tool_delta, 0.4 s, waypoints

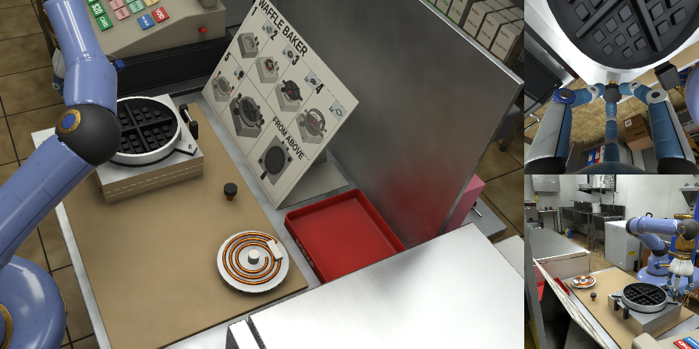R -319 809 903, 0 100 0, -63 0 -77, 22, tips 0 -19 146, 17 10 146, -17 9 145. Base. Camera 938, 6 74 67, 100 -8 0

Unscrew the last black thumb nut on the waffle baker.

R500501499500500503495t500499500i500500500m499500500 B500499500
